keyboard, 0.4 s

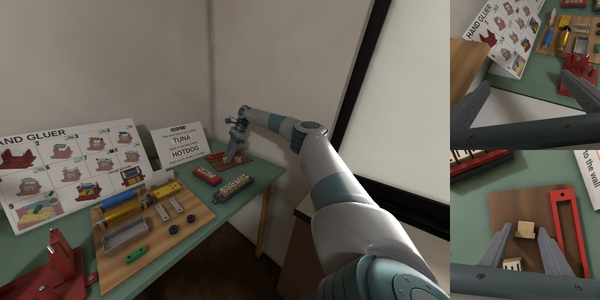R 13 402 750, -37 92 -10, -26 0 97, 48. L -634 111 120, 23 67 70, 93 7 -37, 128. Base. Head -38 25. Camera 435, 0 43 90, 100 0 0

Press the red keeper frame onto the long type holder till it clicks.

R> a2 r18 i1 l5
